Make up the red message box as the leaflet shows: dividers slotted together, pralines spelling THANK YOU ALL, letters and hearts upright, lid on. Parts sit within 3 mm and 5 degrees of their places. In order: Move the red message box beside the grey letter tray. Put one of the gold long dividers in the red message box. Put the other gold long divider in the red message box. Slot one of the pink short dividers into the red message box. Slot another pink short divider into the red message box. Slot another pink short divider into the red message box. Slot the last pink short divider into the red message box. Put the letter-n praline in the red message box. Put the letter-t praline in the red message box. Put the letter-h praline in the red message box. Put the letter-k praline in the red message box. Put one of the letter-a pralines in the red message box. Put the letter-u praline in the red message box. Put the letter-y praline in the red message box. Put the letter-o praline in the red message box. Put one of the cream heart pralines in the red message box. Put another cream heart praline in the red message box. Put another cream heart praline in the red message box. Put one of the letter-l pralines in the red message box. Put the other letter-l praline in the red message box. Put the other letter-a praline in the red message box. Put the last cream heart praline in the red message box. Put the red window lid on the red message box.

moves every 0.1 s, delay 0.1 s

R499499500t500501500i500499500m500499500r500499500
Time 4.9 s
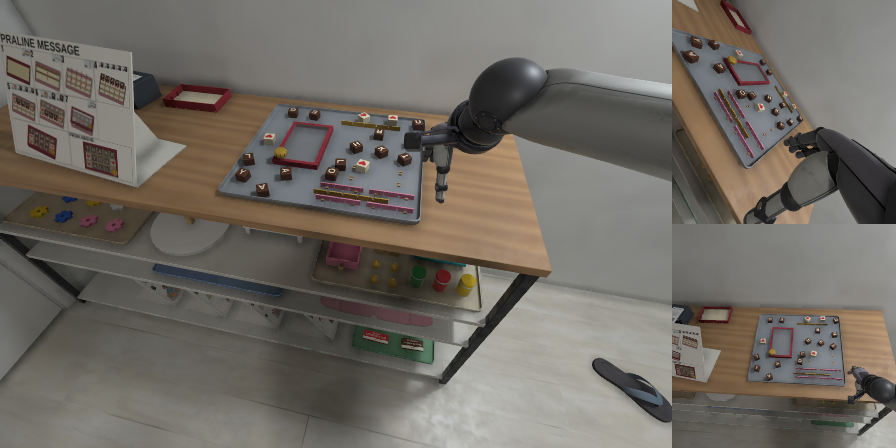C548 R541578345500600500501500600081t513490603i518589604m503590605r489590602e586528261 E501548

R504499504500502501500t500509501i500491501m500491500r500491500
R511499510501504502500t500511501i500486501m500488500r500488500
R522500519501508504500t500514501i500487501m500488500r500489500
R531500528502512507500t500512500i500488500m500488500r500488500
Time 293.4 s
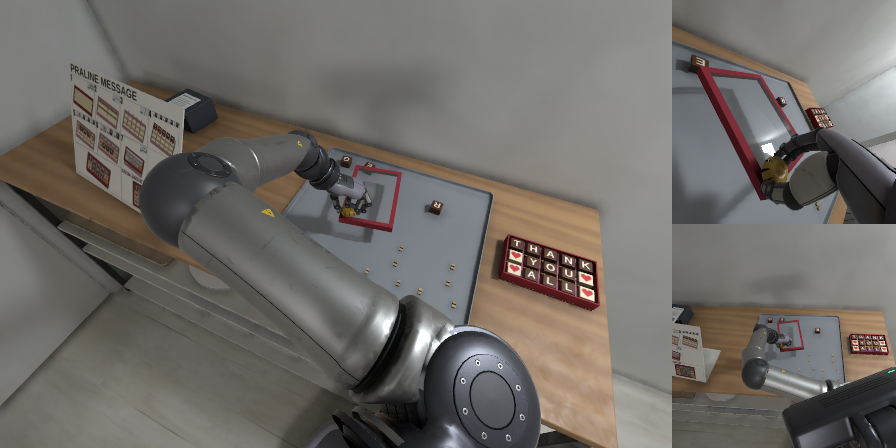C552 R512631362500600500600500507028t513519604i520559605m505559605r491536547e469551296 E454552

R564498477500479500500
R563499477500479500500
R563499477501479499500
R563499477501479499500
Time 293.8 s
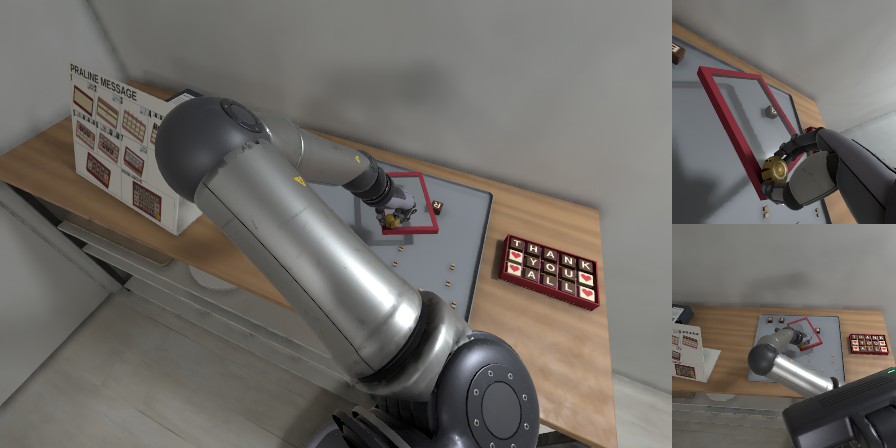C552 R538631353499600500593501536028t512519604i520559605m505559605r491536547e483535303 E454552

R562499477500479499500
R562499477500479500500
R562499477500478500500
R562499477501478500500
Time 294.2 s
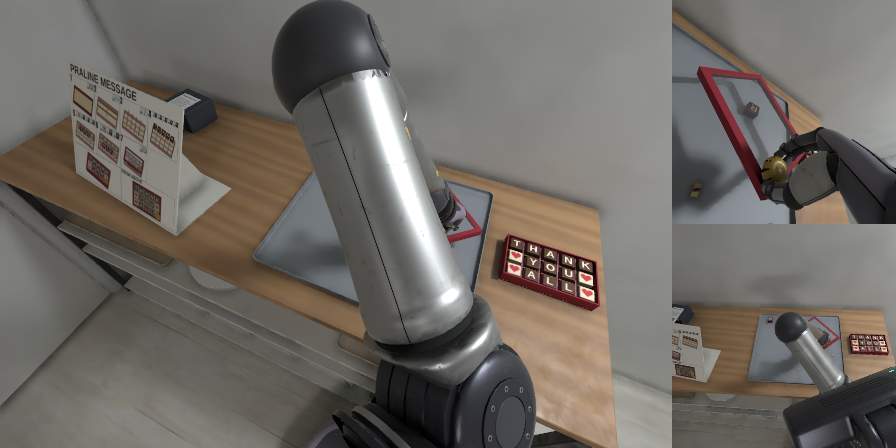C552 R558631346500600500582500557028t513519604i520559605m505559605r491536547e505526309 E454552

R562500477501479499500e590490491
R562500477501479499500e579498486
R562500477500479499500e566505486
R562500477500479500500e553512490
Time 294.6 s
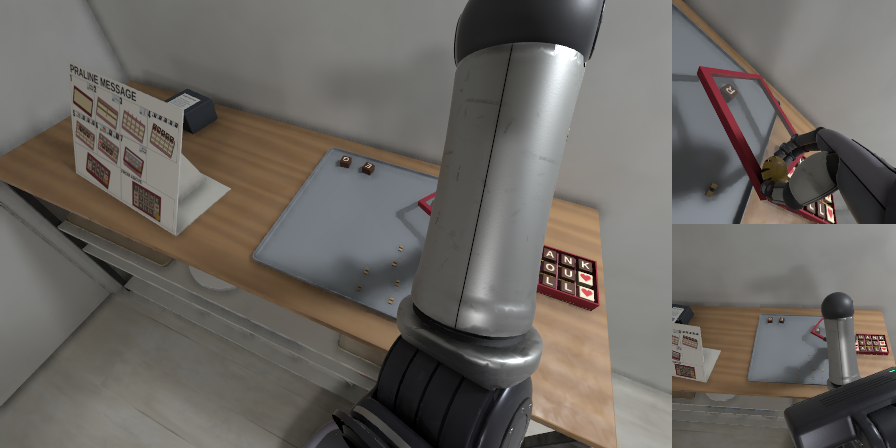C552 R581631339500600501564499577028t512519604i520559605m505559605r491536547e537520306 E454552

R562500477500479499500e540521501
R562500476499479499500e530532513
R560500476499479499500e525542522
R555499478499481500500e524549522
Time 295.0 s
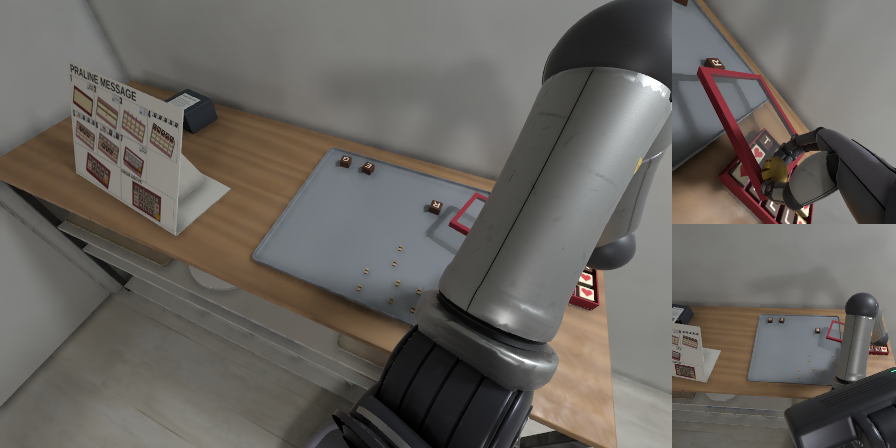C552 R604631331500600501541499591028t512519604i520559605m505559605r491536547e554527306 E454552

R549499481499483500500e524550517
R539502485500486500500e522547511
R528505489500489499500e519540506
R518508493501493499500e515530502
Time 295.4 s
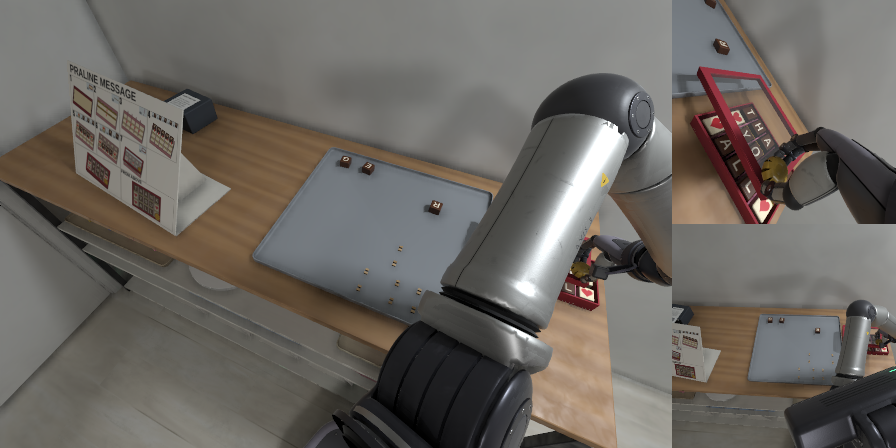C552 R623631324500600500520500598028t512519604i520559605m505559605r491536547e562544312 E454552

R511508495500496499500e512522500
R506506497500498500500
R503503499
hold
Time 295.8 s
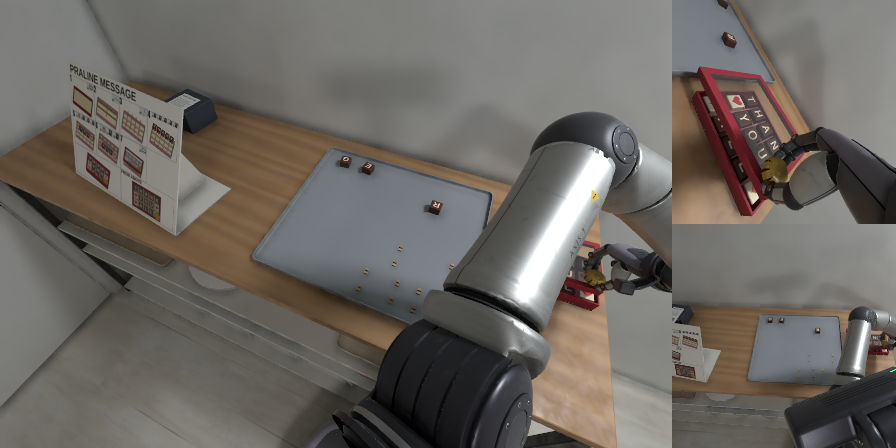C552 R628634321500600500513500599028t512519604i520559605m505559605r491536547e566553313 E454552

R499500500
hold
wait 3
R498499501
hold
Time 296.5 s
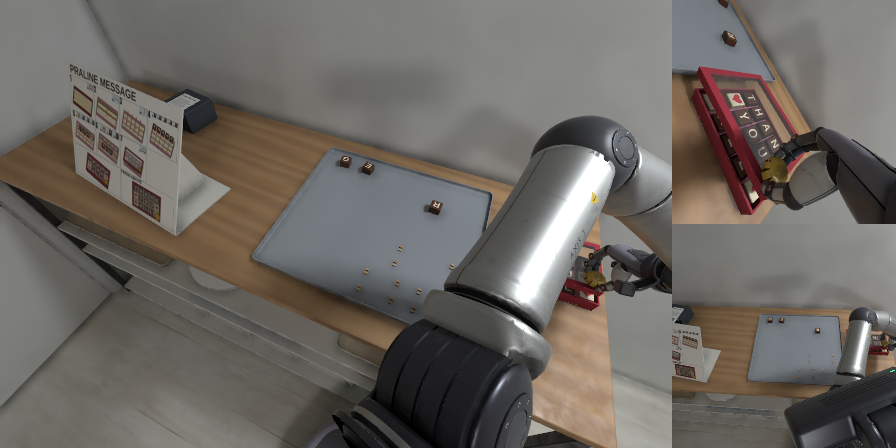C552 R629635321500600500513500599028t512519604i520559605m505559605r491536547e567554313 E454552

hold
R498499500
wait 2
Rm499488496r500497501
hold
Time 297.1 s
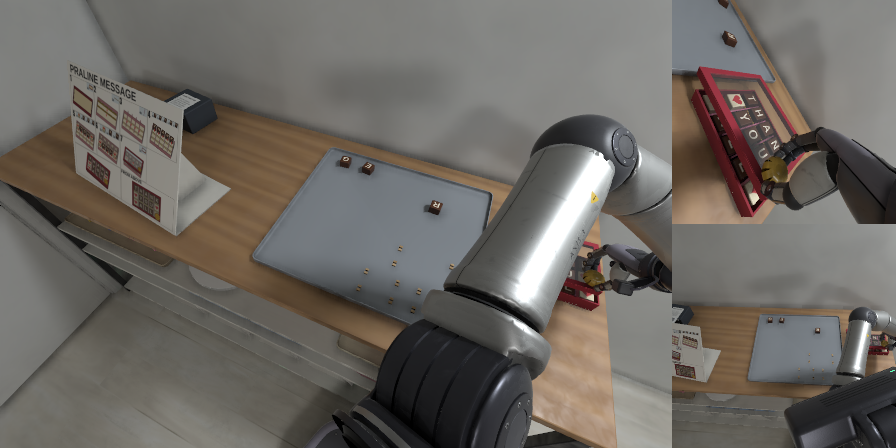C552 R628635322500600500513500599028t512519604i520559605m505559605r491536547e567553313 E454552

hold
Rr500498501
hold
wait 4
R505502491501499502500
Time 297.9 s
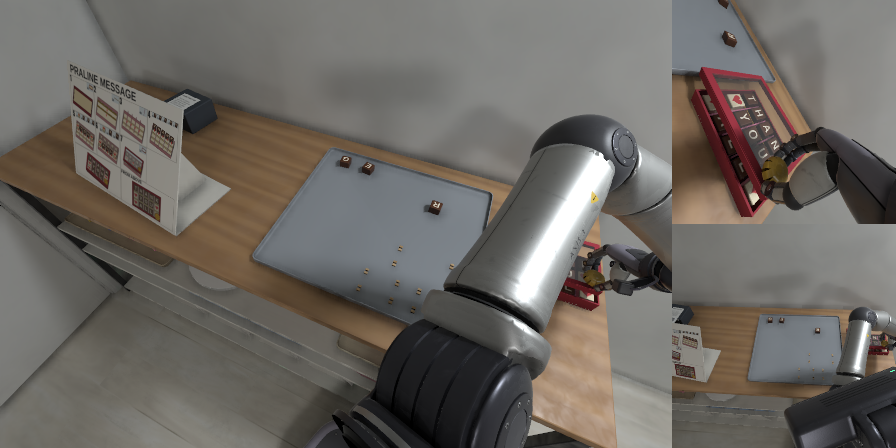C552 R628635322500600500513500599028t513519604i520559605m504559605r491532549e567553313 E454552

R509505483502499504500
R508507484501500504500
R504507492
R500504498
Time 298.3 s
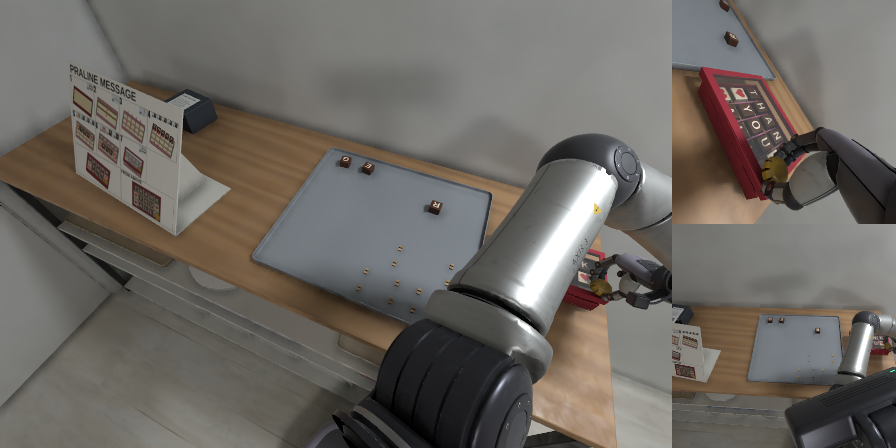C552 R631637317496600501513499599028t513519604i520559605m504559605r491532549e570558312 E454552

R498502500
hold
R499500500
hold
hold
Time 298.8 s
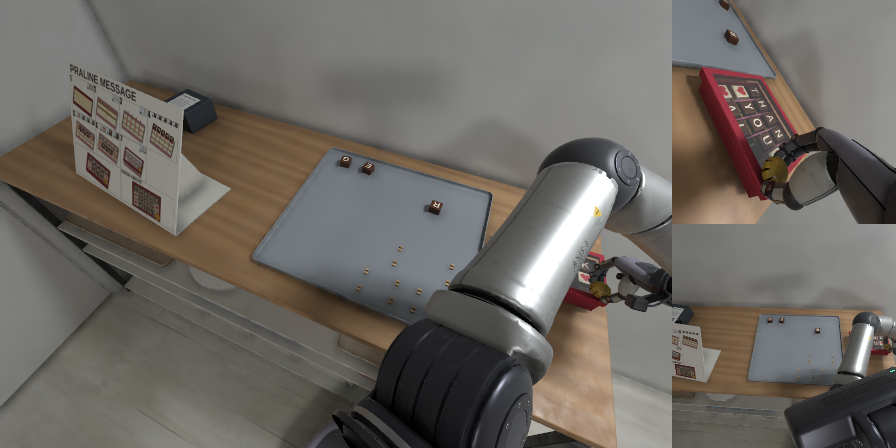C552 R631638317496600501513499599028t513519604i520559605m504559605r491532549e571559311 E454552

R499500500
R499502500
R499504499
R499505499
R499505500
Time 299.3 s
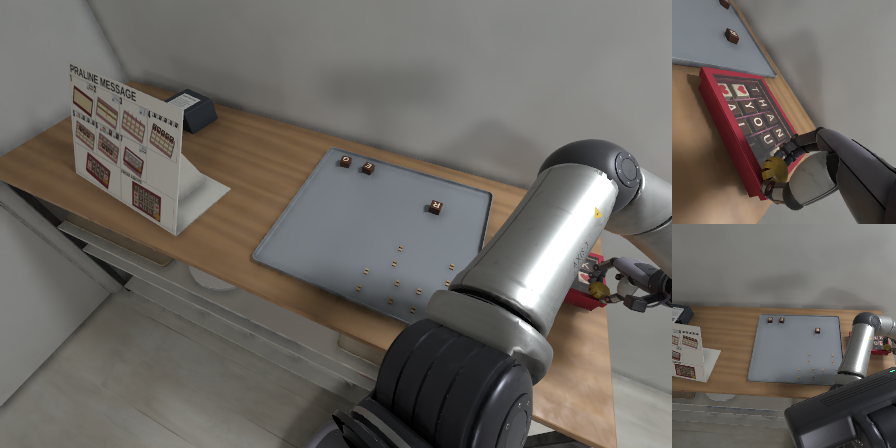C552 R631639317496600501513499599028t513519604i520559605m504559605r491532549e571560311 E454552

R499506500
R498506500
R498506500
R499504500
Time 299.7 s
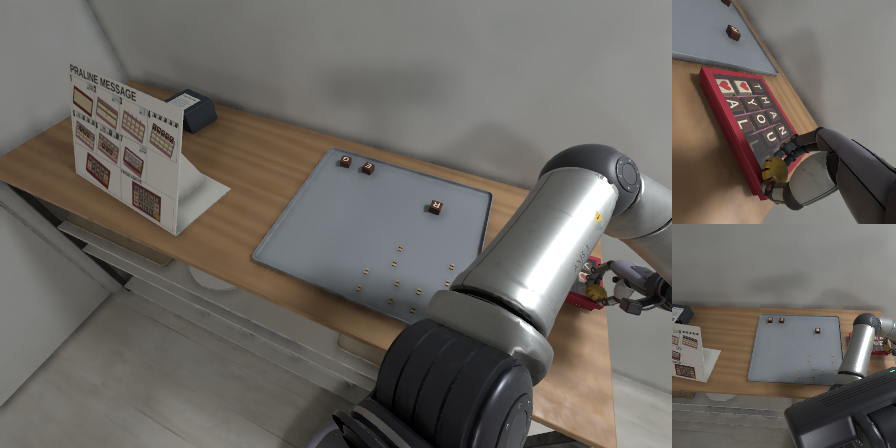C552 R631642317496600501513500599028t513519604i520559605m504559605r491532549e572561311 E454552

R499502500
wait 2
R499500500t501513497i499493498m500494498
Rt500501500i500500501m500499500
Rt500499500i500502500m500501500
Rt500498500i500503500m500503500
